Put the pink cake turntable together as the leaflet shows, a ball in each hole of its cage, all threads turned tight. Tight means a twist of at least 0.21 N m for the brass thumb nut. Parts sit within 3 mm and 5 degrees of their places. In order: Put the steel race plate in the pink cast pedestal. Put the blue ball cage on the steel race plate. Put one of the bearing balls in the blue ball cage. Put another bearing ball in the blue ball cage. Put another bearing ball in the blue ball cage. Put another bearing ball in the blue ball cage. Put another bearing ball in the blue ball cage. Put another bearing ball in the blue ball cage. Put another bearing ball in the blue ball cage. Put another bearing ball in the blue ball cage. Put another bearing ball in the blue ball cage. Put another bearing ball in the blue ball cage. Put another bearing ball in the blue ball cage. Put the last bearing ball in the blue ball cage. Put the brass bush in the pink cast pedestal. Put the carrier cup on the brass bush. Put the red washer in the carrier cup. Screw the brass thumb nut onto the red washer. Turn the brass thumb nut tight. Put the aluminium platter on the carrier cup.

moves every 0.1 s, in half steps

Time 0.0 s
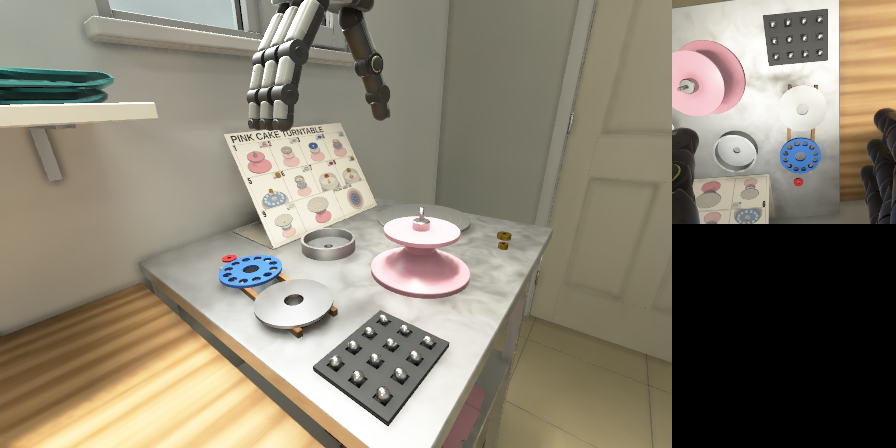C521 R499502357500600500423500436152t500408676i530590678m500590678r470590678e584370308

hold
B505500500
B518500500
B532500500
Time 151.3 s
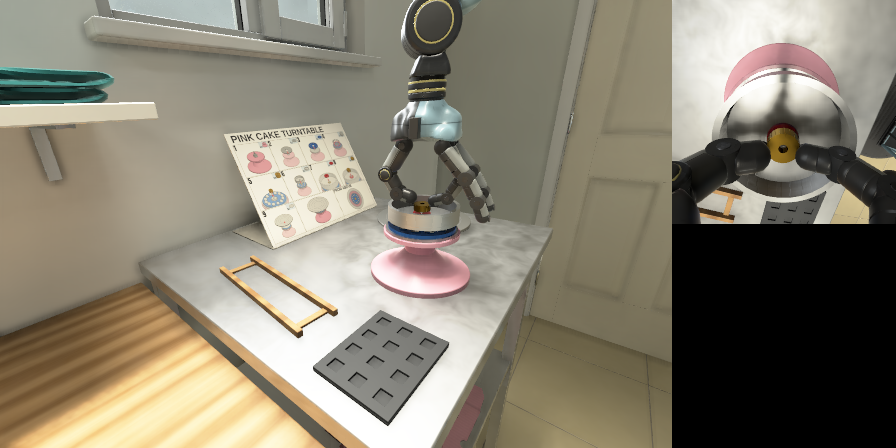C521 R538544386502600499586498448020t500477658i530606671m500520660r470605671e615391368

hold
hold
R500502500502512501500t500503499i500499501m500494497r500499501
R500502500502526501500i500497502r500498502
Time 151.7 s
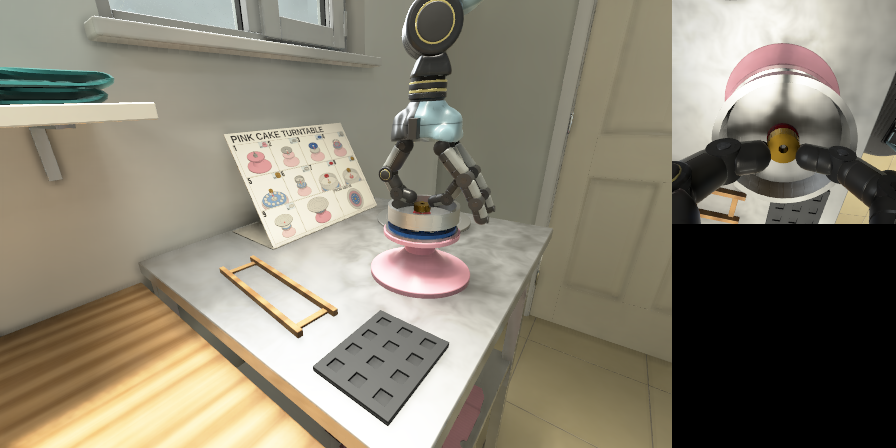C521 R538544386501600499582499443020t500477658i530605671m500520660r470605671e614390368

R500502500502546501500i500496502r500497502
R500502500500564500500i500497501r500496502
R498502499500580500500i500498501
R498502499502590501500i500499501
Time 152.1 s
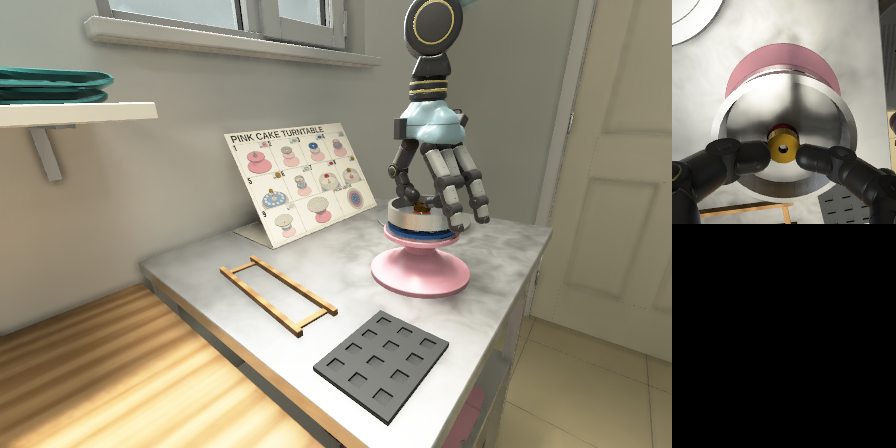C521 R538544386500600499550499414020t500477658i530601673m500520660r470601673e609387363

R498502499502596501500
R498502499500598500500
R498502499500600500500
R497502498500602500500
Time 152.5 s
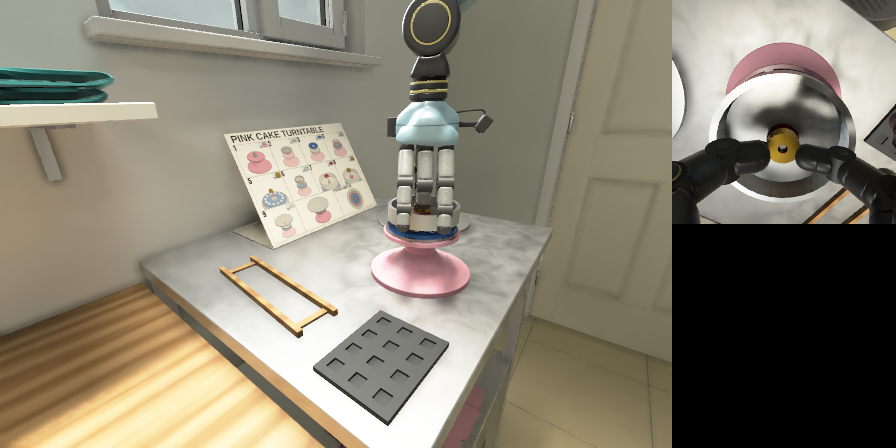C521 R538544386500600500468500405020t500476658i530601674m500519660r470601673e600382356

R497502498500602500500
R497502498500602500500
R498500499500604500500
R498502499500604500500
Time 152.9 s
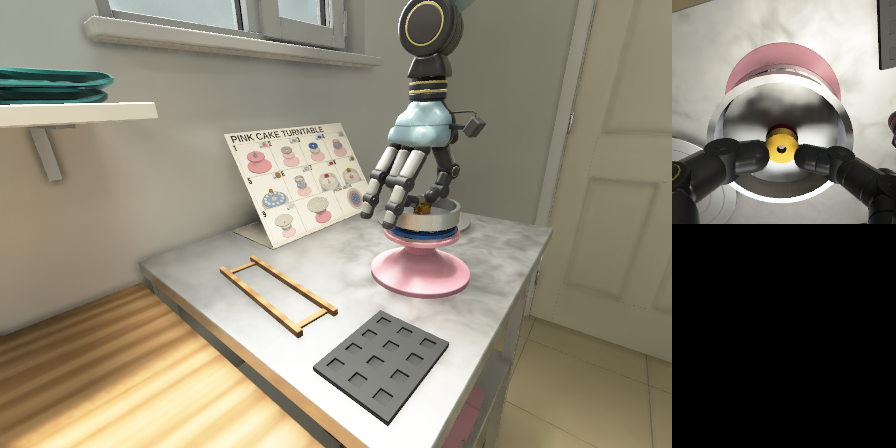C521 R538544386500600500410500456020t500476658i530601674m500519660r470601673e591379348

R498502499500602500500
R497500498500602500500
R497500498500604500500
R497500498499604502500
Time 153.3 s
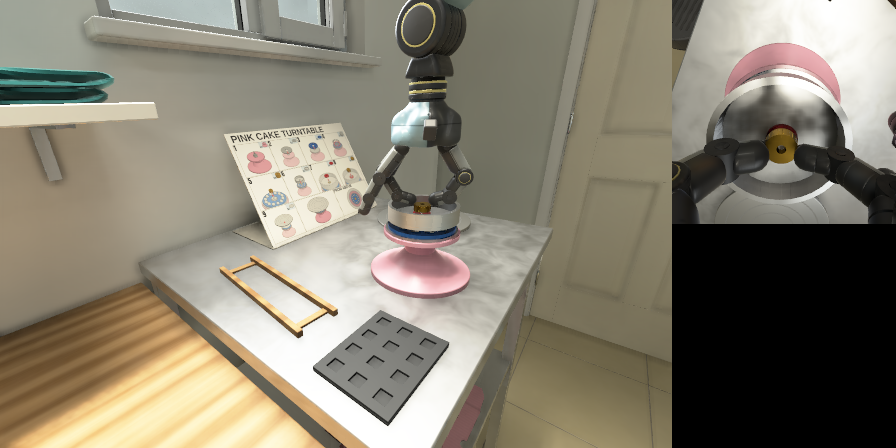C521 R538544387500600500406500534020t500475658i530601674m500518660r470601673e583378342

R497502498499602502500
R498502499500602500500t500505498m500497499r500499500
R498500496500604500500
R498500496500604500500
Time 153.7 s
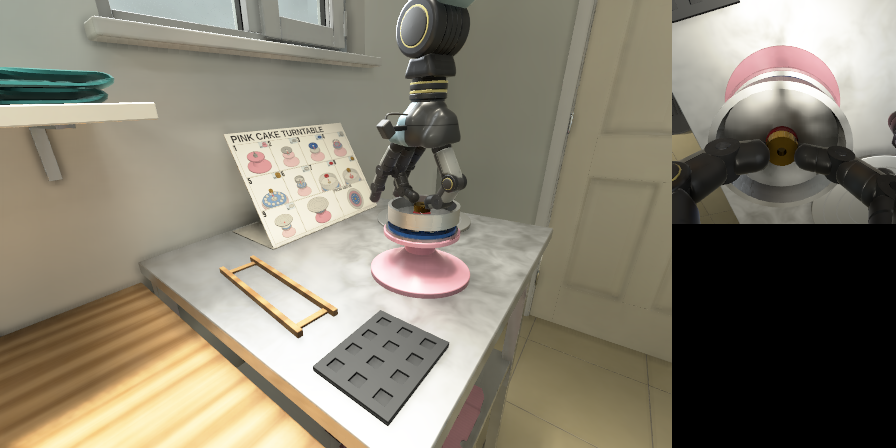C521 R538545386500600500450500586020t500476658i530601674m500519660r470600674e575378335

R498502499500602500500
R498502499500602500500
R500502497500604500500
R500502497498604499500
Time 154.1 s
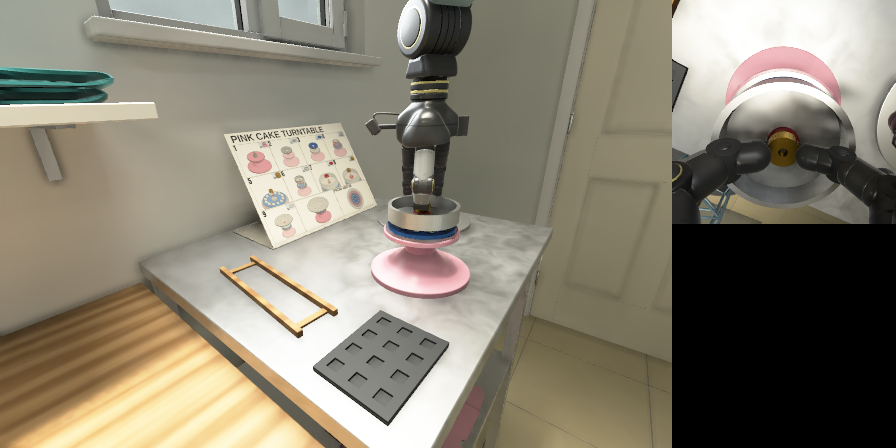C521 R538545387499600500536500593020t500477658i530601674m500520660r470600673e566379328

R501502496498602499500
R499502494500602500500m500494498
R499502494500602500500
R499502494498602499500
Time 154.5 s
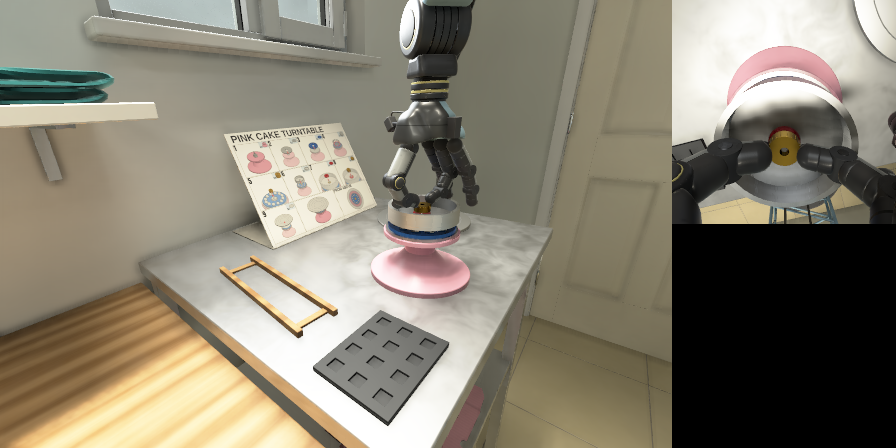C521 R538544387500600500592500540020t500478658i530601674m500521661r470600673e558381321

R498502493498602499500
R498502493500600500500
R498502493500598500500m500493497
R498504493500598500500
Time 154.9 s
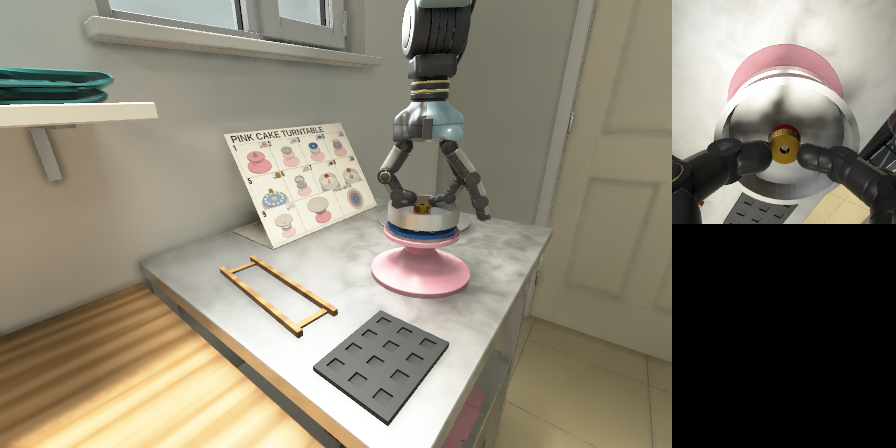C521 R539544386500600501594500465020t500478658i530601674m500521661r470600673e549385313

R496504495500594500500
R495504494497584500500
R496502495497570500500
R498502496500554500500
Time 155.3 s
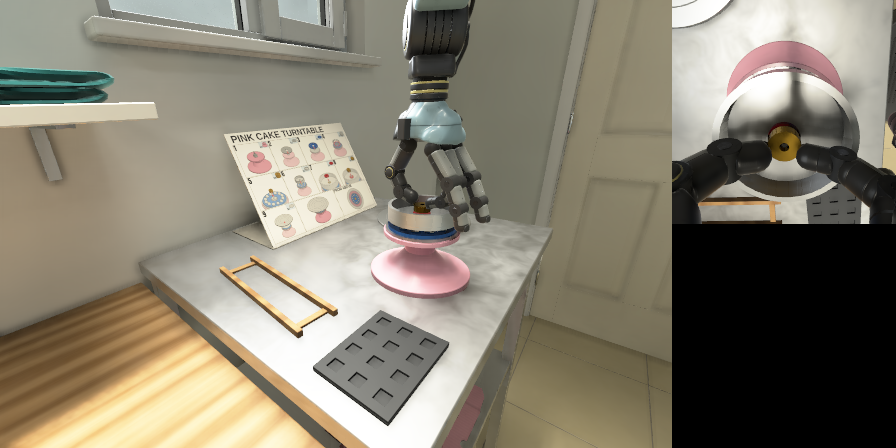C521 R538544386500600500557500418020t500477658i530601674m500521661r470600673e541390307

R498502496500534500500
R498502496498514499500
hold
hold
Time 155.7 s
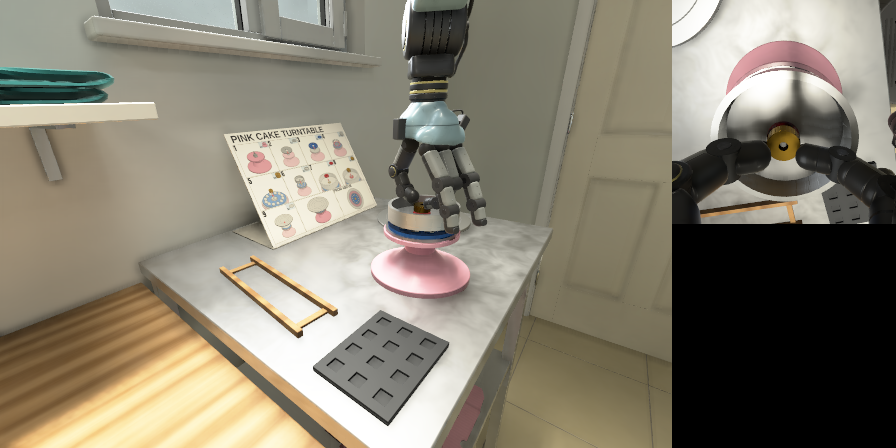C521 R538544386500600500547500412020t500477658i530601674m500520661r470600673e539391305

R500502497500492500500t500502499m500496498
R501502498500482500500t500501499m500498499
R503502500500458500500t500499500m500501500
R504500501500436500500
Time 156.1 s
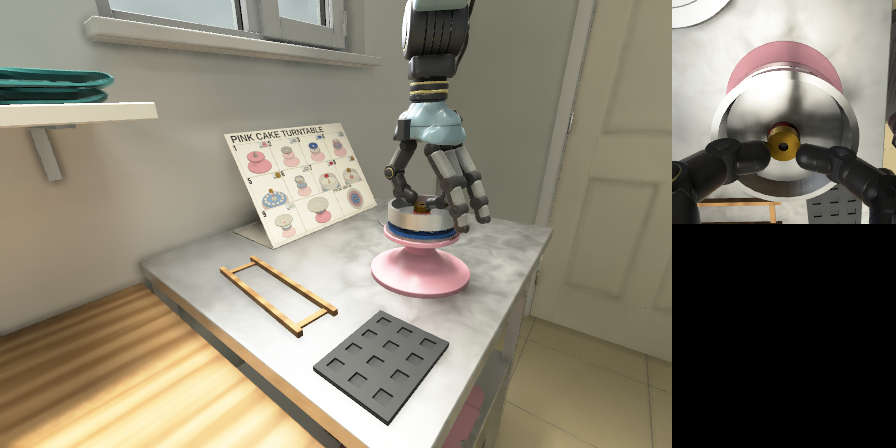C521 R538545386500600500566500425021t500476658i530601674m500520661r470600673e541390307

R506500502500420500500t500499500m500502500
R505498504500408500500t500498500
R503498502500404500500t500496500m500503500
R503498502500404500500i500506497m500504500r500506497
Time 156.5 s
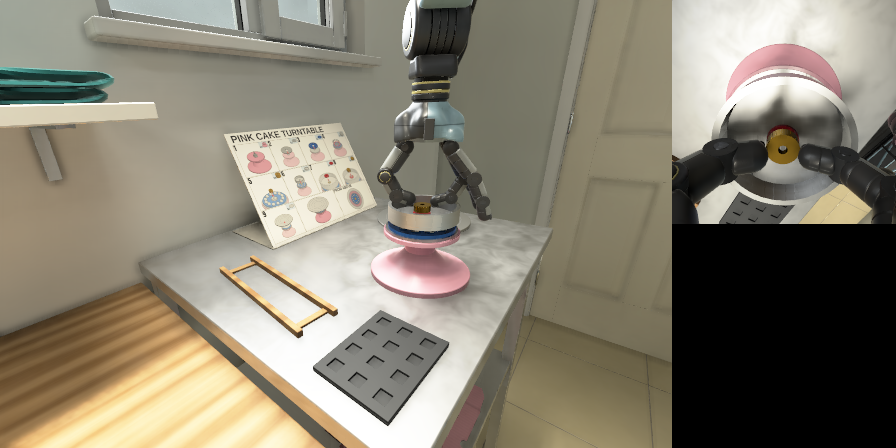C521 R539545386500600500599500485026t500474658i530601674m500523661r470600673e549385314

R502498504500404500500t500498500i500514491r500515491
R500500503500402500500i500514490r500518488
R499500502500400500500i500512491r500516489
R500500500500400500500i500511491r500511492
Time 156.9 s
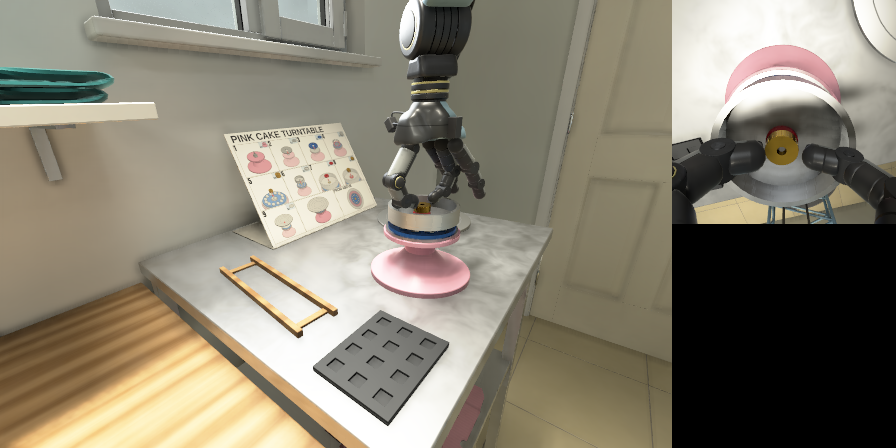C521 R539545387500600500582500558030t500472658i530617663m500526661r470619661e558381321

R499500502500400500500i500509493
R499498502500400500500r500504497
R500500500499400502500m500499499
R500500500499400502500i500501499
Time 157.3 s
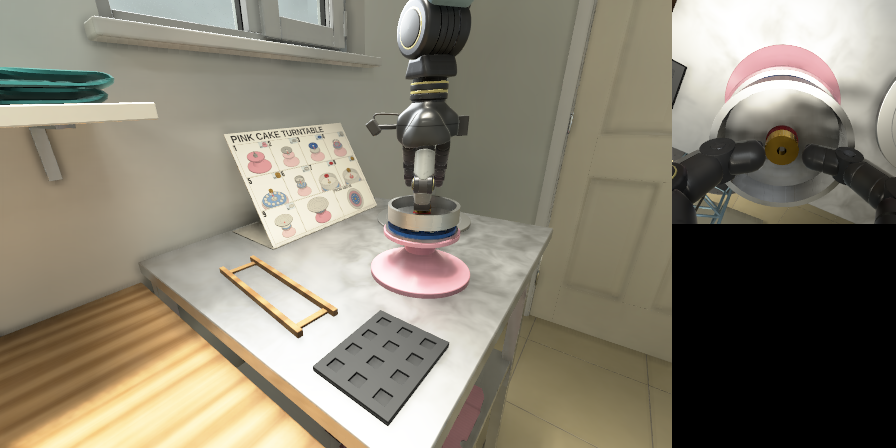C521 R539545387500600500518500598029t500472658i530624657m500525660r470625657e566379329

R500500500500400500500
R498500499500400500500
R498500499500400500500
R500500500500402500500
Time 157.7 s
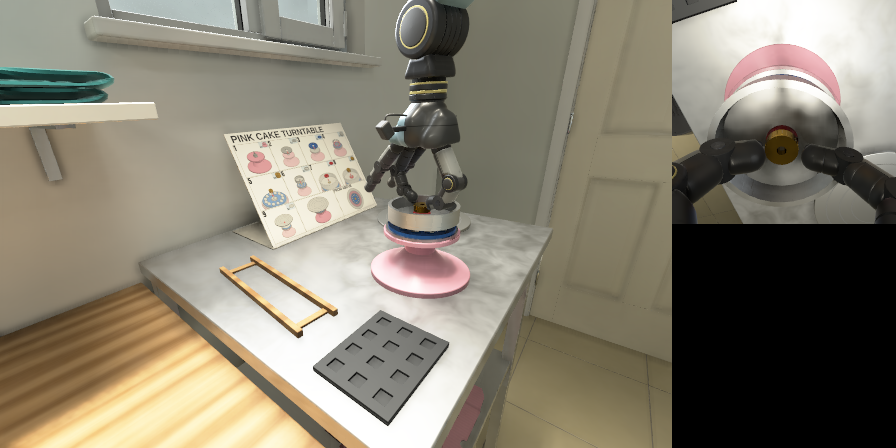C521 R538545387500600500443500582029t500472658i530624657m500525660r470625657e575378335

R500500500500402500500
R501500498500400500500
R501500498500400500500
R501500498500400500500
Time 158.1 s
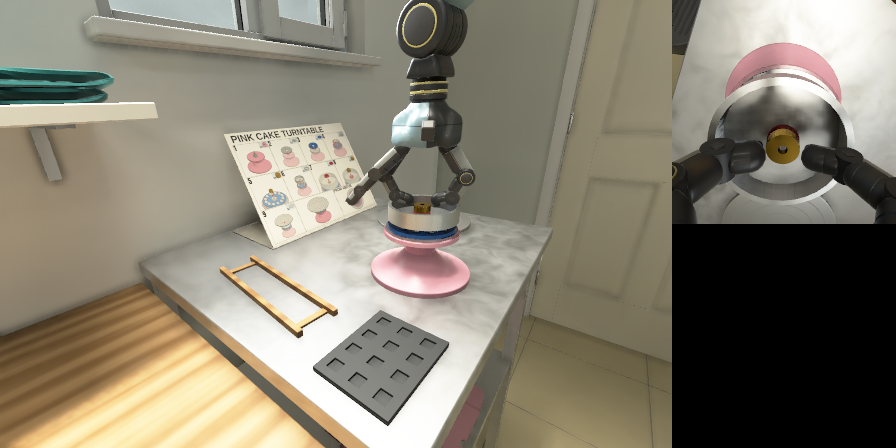C521 R538545386500600501402500519029t500472658i530624657m500525660r470625657e583378342

R501500498498400499500
R501500498498402499500
R501500498500402500500
R503500500500400500500
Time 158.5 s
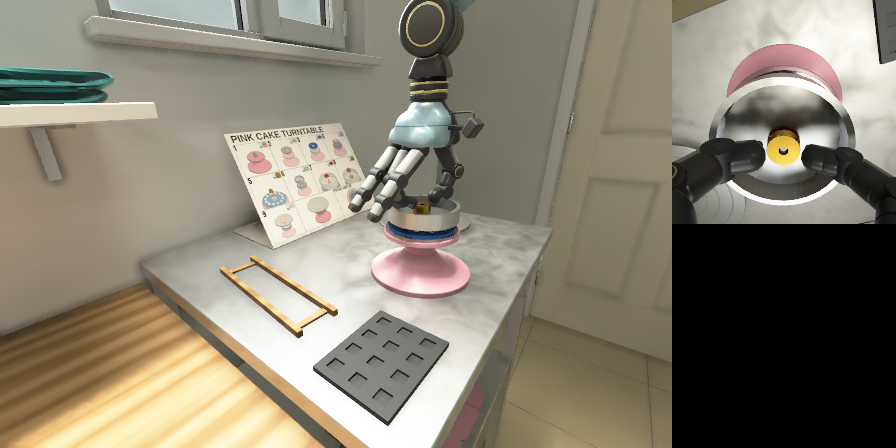C521 R538545386500600500416501445029t500472658i530624657m500525660r470625657e591379348

R503502500500400500500
R503502500498400499500
R503500500498400499500
R502500501500400500500
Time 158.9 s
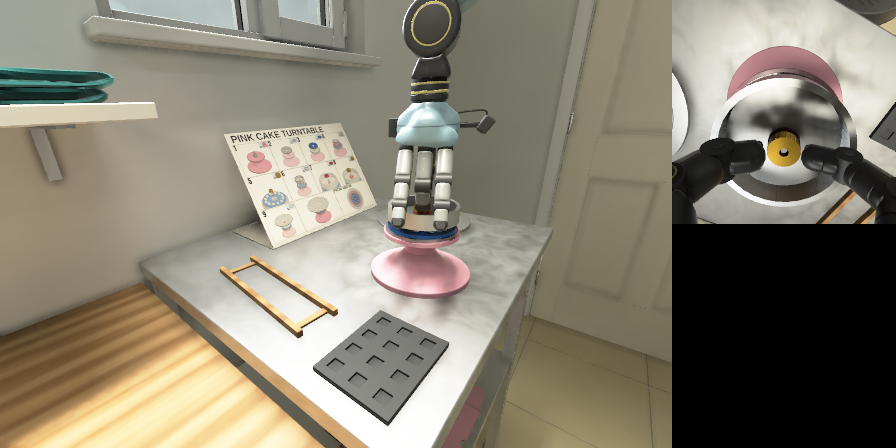C521 R539545386501600500479500402029t500472658i530624657m500525660r470625657e600382356

R503502500499400502500
R502502501499402502500
R502502501500402500500
R502502501500404500500
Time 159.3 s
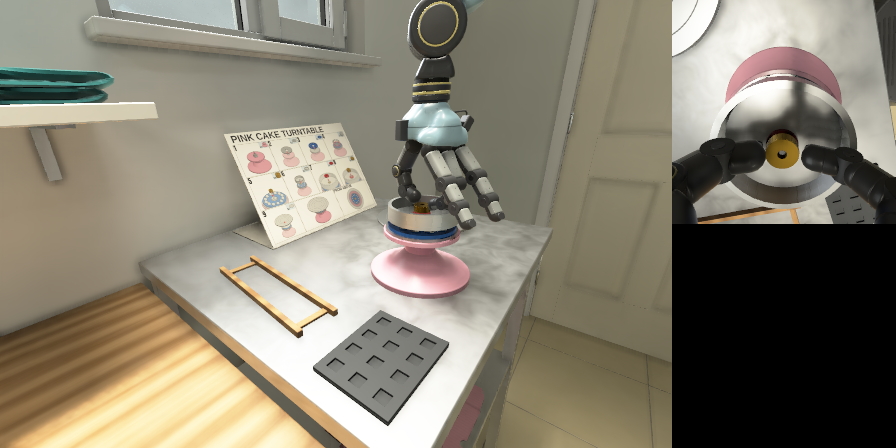C521 R539545386500600500553500415029t500472658i530624657m500525660r470625657e609387363

R502502501500412500500
R502502501500420500500
R500502500500436500500
R500502500500452500500
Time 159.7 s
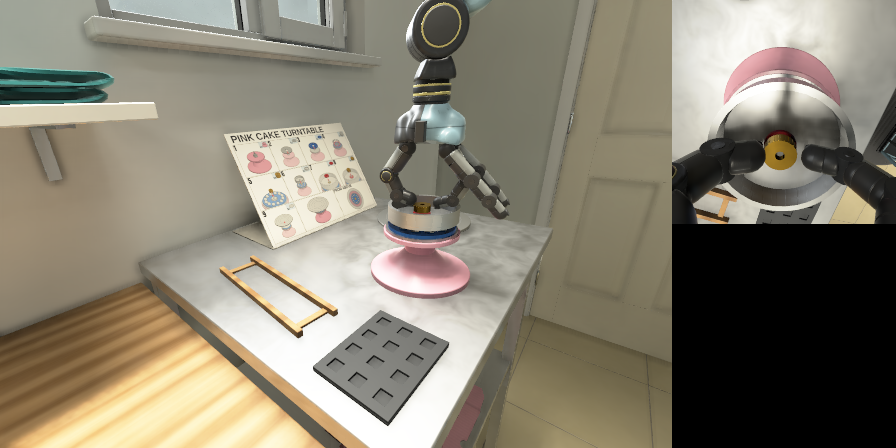C521 R539545386500600500590500456029t500472658i530624657m500525660r470625657e617391369

R500502500500470500500
hold
R501500498t500501500
hold
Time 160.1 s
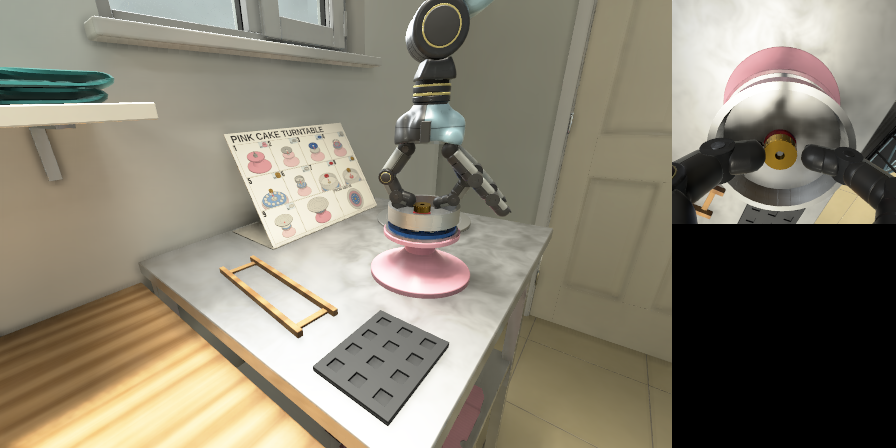C521 R539545386500600500593500464029t500472658i530624657m500525660r470625657e618393370

hold
R498500499
R495500496
hold
R498500499
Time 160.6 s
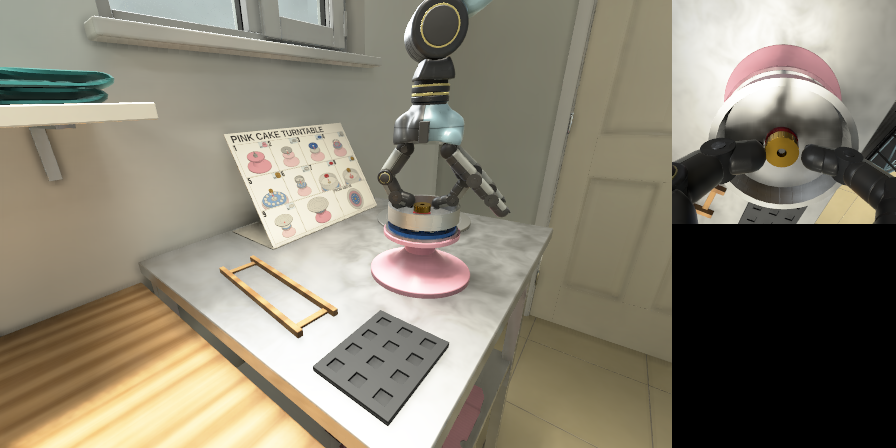C521 R539545386500600500593500464028t500473658i530624657m500525660r470625657e617393370

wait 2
Rt500502500m500498500
Rt500505500m500495500
hold
Rt500499500m500495500
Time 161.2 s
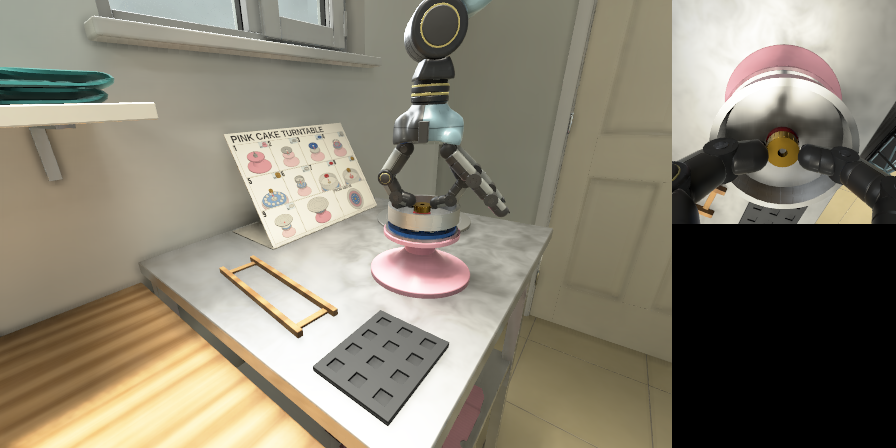C521 R538545386500600500593500464023t500475658i530624657m500522660r470625657e617393370

R501500498t500500499m500499500
Rt500502498i500497502m500497498r500498501
R500500500500504500500i500493506m500496498r500495504
R500500500500514500500t500504499i500493506r500494505
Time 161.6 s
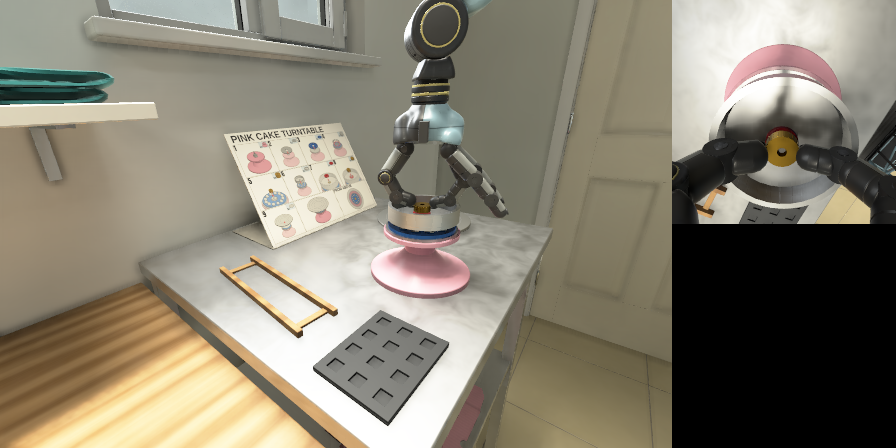C521 R538545386500600500593500463022t500475658i530622659m500520659r470622659e617393370

R498500499500528500500i500494505r500492506
R500502497500550500500i500492506r500492506
R500502497500570500500i500492506r500492506
R500502497500586500500i500493505r500493505
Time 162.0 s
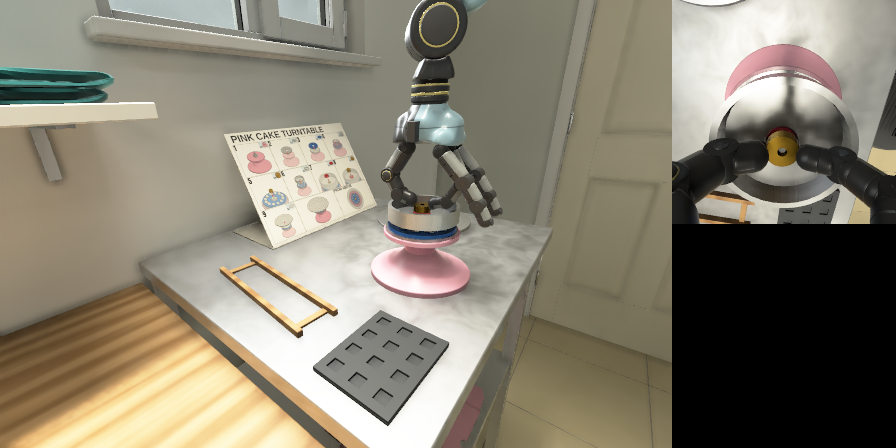C521 R538545386500600500579500438022t500475658i530614665m500520659r470614665e613389366

R500502497500594500500
R498502496500596500500
R498502496500596500500
R498500496500598500500
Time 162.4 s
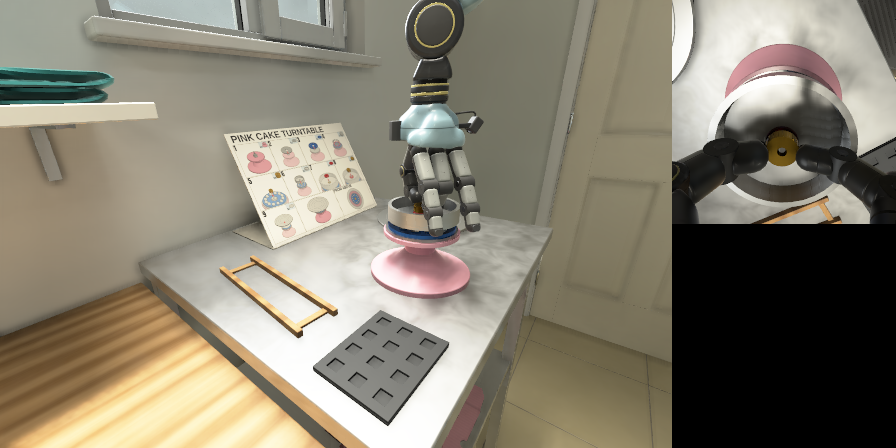C521 R538545386500600500519500402022t500475658i530609669m500520659r470609669e604384359

R497500498500600500500
R497502498500602500500i500499500
R497502498500604500500
R497502498500606500500
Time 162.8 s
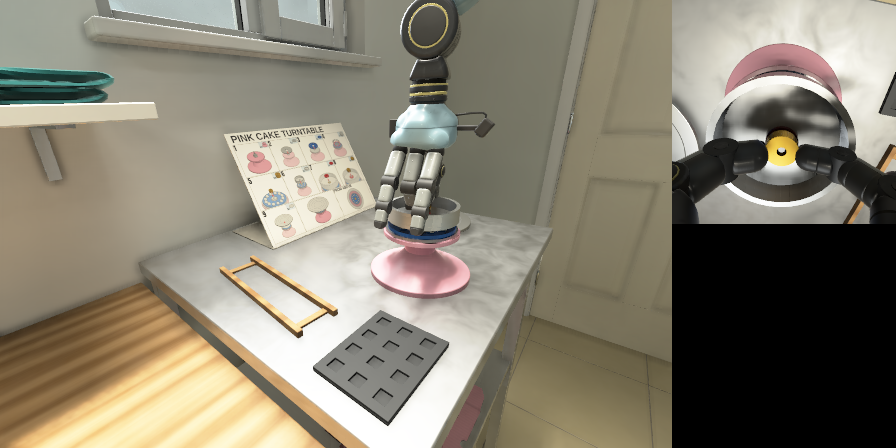C521 R538545386500600500436500423022t500475658i530608669m500520659r470609669e595381352

R497502498500606500500
R497502498500606500500
R497502498500606500500
R497502498500606500500
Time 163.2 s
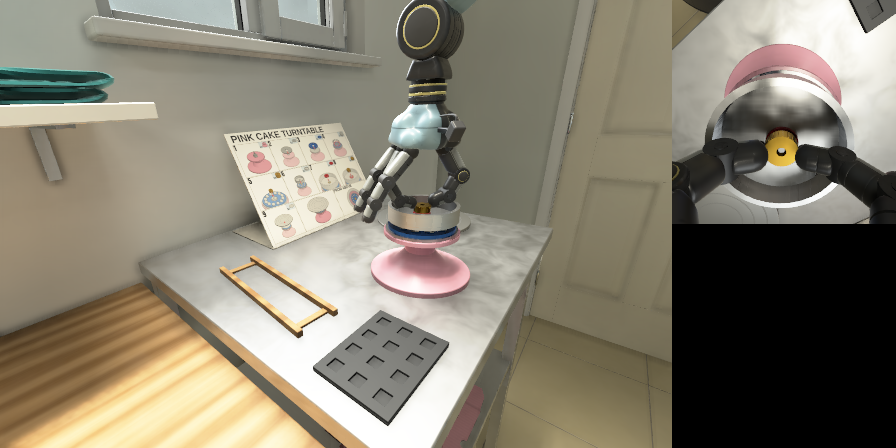C521 R538545386500600500400500494021t500475658i530608669m500519659r470609669e586379345

R497502498500606500500
R497502500500606500500
R497502500502606501500
R497500500502606501500
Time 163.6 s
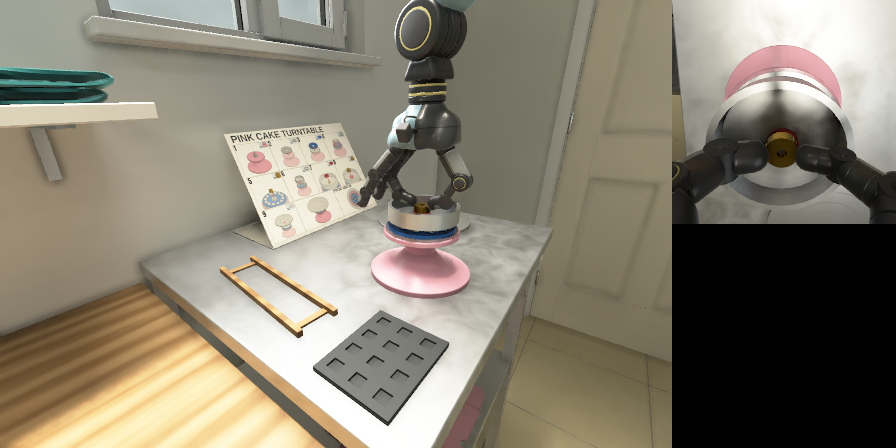C521 R538545386500600500427500569021t500475658i530608669m500520659r470608669e577378338

R498502499500606500500
R498502499500606500500
R498502499500606500500t500504498i500499501m500495498r500498501
R498502499500604500500i500496503m500494498r500496502
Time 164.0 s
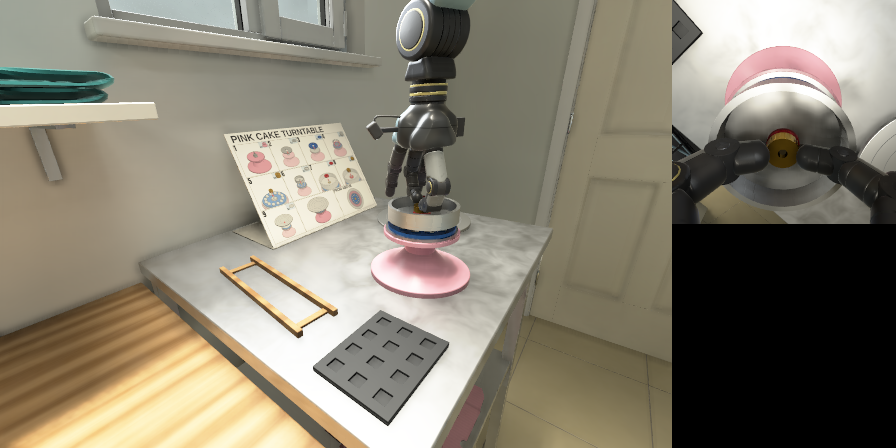C521 R538545386500600500500500600021t500476658i530608669m500521660r470608669e569379331

R500502497500604500500t500504498i500494504m500493497r500494503
R500502497500606500500t500505498i500492504m500492497r500493504
R501502496498606499500i500494503r500492504
R501502496498604499500t500504498i500494503r500493503
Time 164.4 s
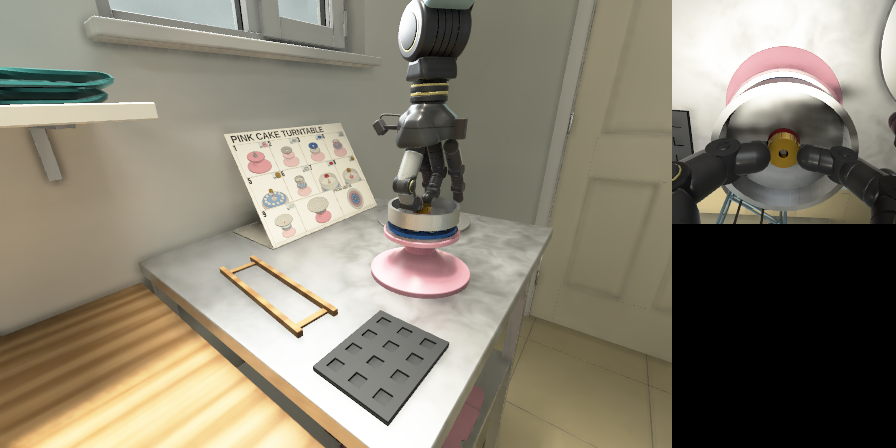C521 R538545387500600500573500569021t500477658i530600674m500521660r470600674e560381324

R499502494500602500500i500495502r500495502e451518459
R499502494500602500500
R498504493500602500500
R498504493498600499500r500499501
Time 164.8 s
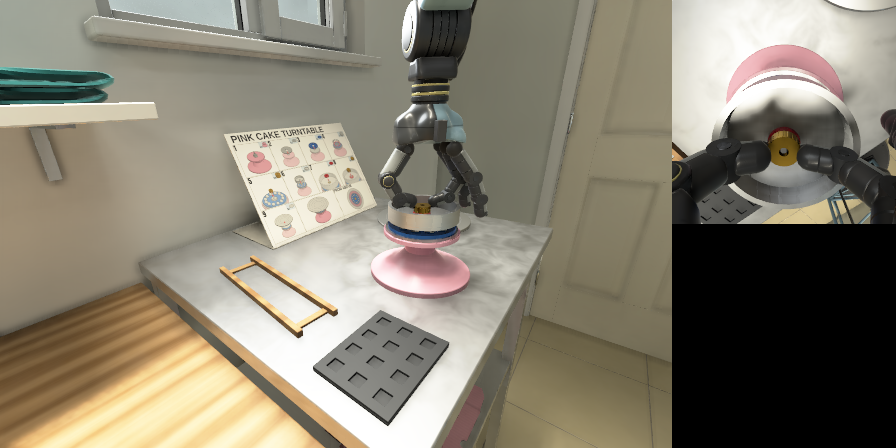C521 R539545386499600500600501497020t500477657i530595676m500521660r470596675e551384316

R498504493498596499500
R498504493500594500500
R498504493500588500500
R496504495498574499500
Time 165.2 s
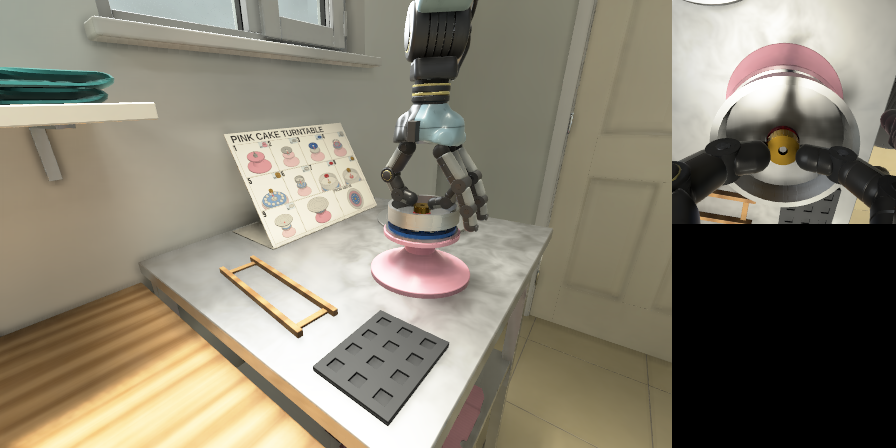C521 R539545386500600501573501432020t500476658i530595676m500520659r470595676e543389309

R496504495498558499500
R496504495500540500500
R496504495500518500500
hold
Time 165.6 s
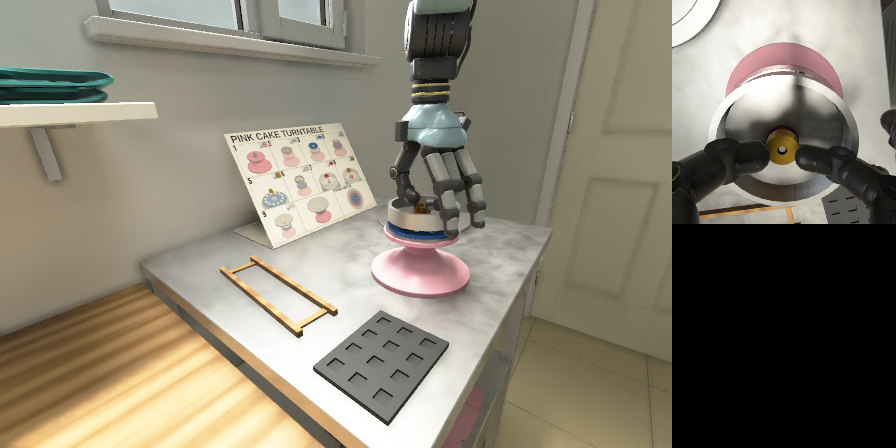C521 R539545386500600501548501412020t500476658i530595676m500519659r470595676e539392305

hold
R498502496498492499500t500503499m500496498
R498502496498482499500t500501500m500499500
R500502497500460500500t500499500m500501500
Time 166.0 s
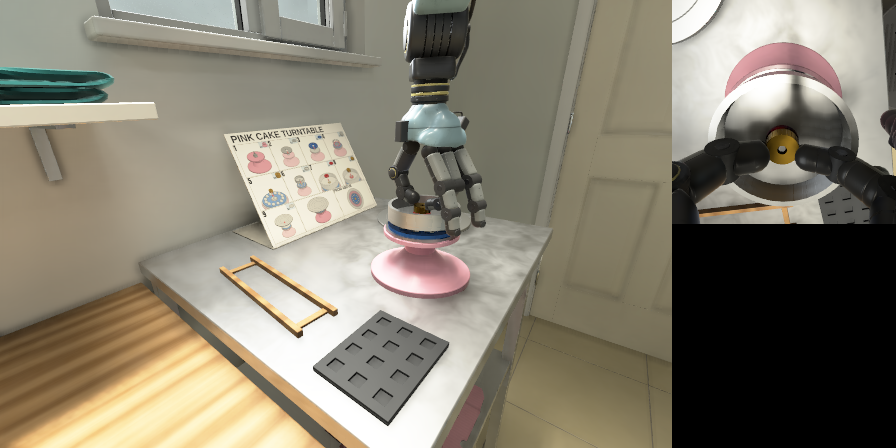C521 R539545386500600500553500415020t500476658i530595676m500519659r470595676e539391306

R501502498500436500500
R502500501500418500500t500498500m500502500
R503498502500408500500m500502500
R505498504500404500500t500497500m500503500
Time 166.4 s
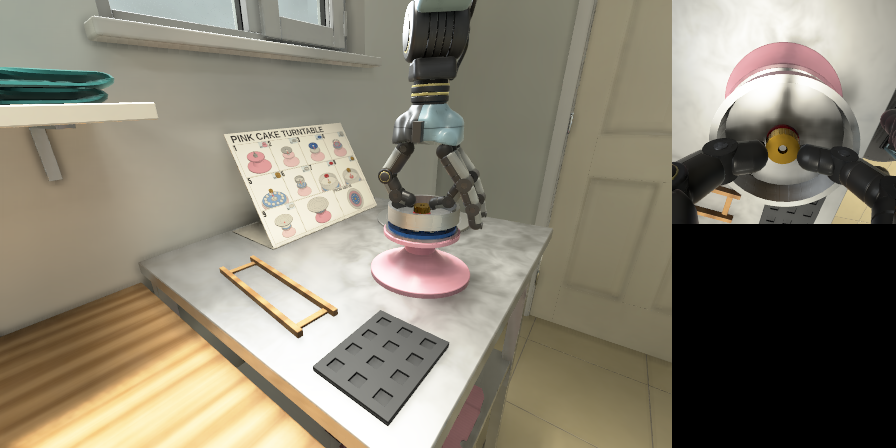C521 R539545386500600500591500458024t500474658i530595676m500521659r470595676e546387312

R504500505500404500500t500498500i500504498m500503500r500504498
R500500503500402500500i500516491r500516491
R499498502500400500500i500520489r500517491
R500498503500400500500i500517490r500516490
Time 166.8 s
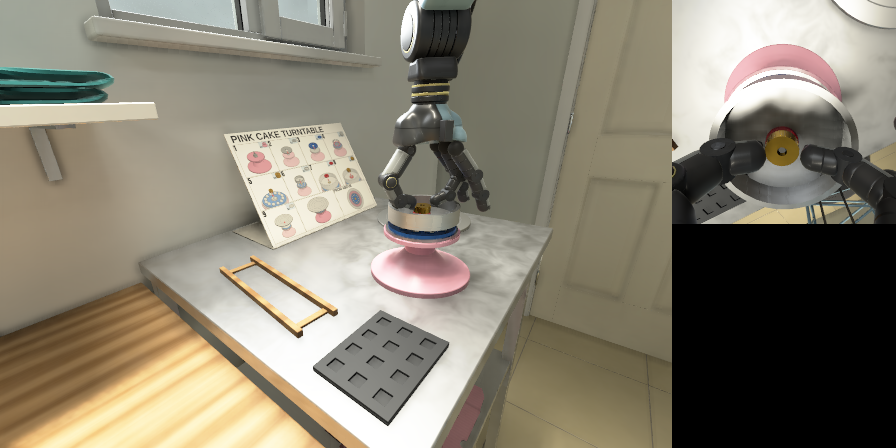C521 R539545387500600500595500532028t500473658i530608669m500524660r470608670e555382319

R500498503500400500500i500512491m500501500r500515489
R499500502500400500500i500510492r500512491
R498500499499400502500i500508494r500508493
R500500500499400502500i500505496r500503497
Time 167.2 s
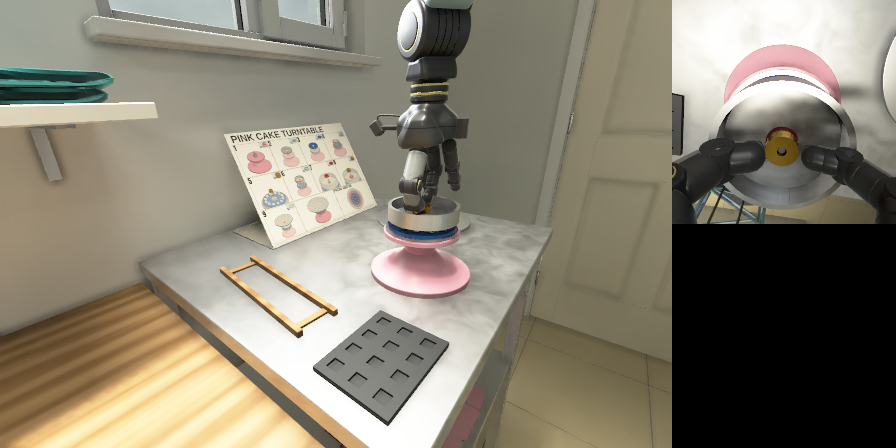C521 R539545387500600500545500589029t500472658i530623658m500525660r470623658e564380327

R500500500500402500500r500502498
R498500499500402500500t500501500r500503497
R498498499500400500500r500503497
R500498500500400500500r500505496
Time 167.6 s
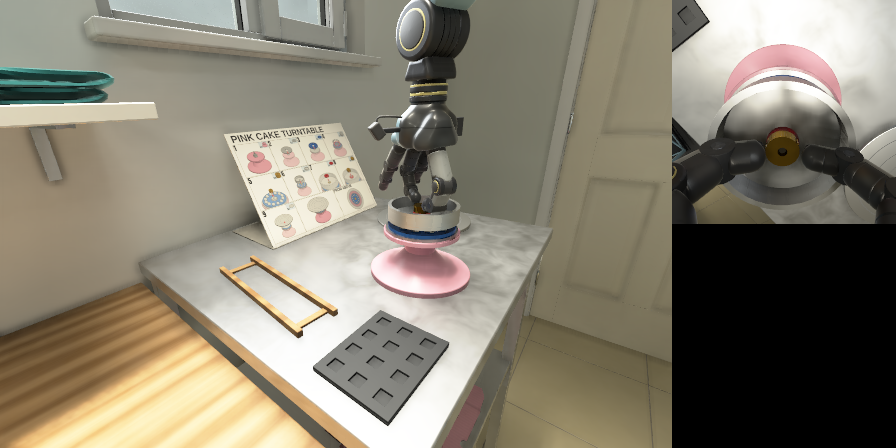C521 R538545387500600500470500595029t500473658i530624657m500525660r470620661e572378333

R500500500500400500500r500503497
R500500500500400500500
R501500498500400500500r500505496
R501500498498402499500r500505496
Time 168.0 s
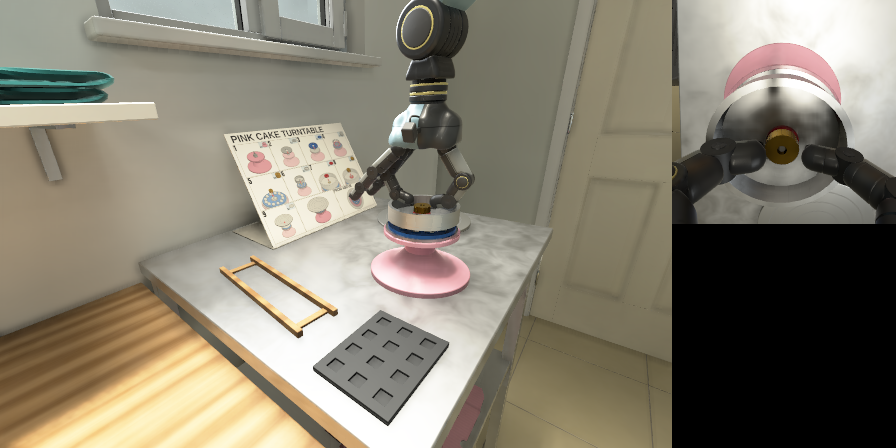C521 R538545386500600501411500546029t500473658i530624657m500525660r470620662e580378340

R501500498498402499500
R500500500500400500500r500503497
R501500498500400500500
R502500497500400500500
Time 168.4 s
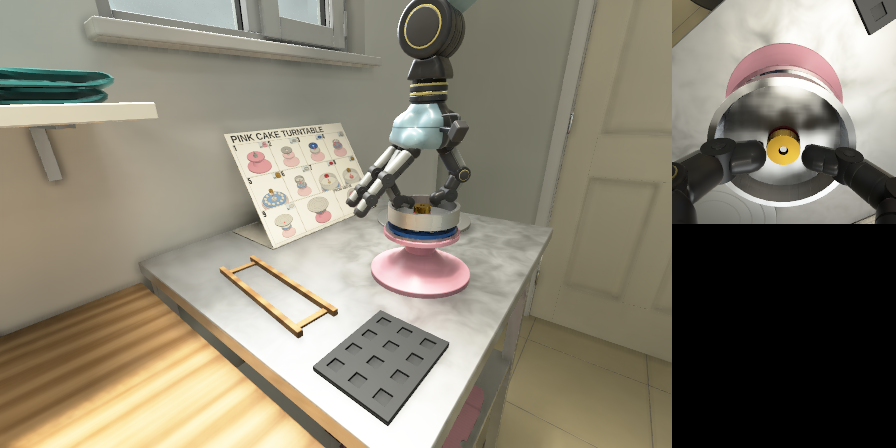C521 R538545386500600500404501472029t500473658i530624657m500525660r470624657e588379347

R501500498500400500500
R503500500498400499500
R503502500498402499500
R503502500500402500500
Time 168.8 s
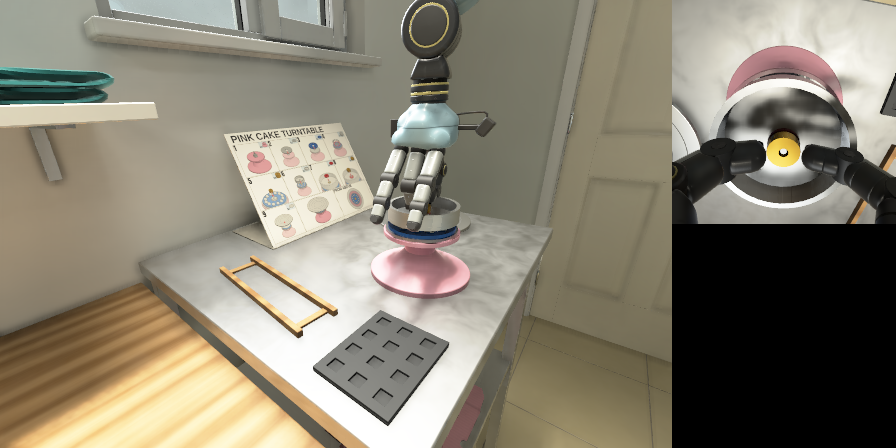C521 R539545386501600500451500413029t500473658i530624657m500525660r470625657e597381354

R503500500500400500500
R503500500500400500500
R502500501499400502500
R502502501498402499500
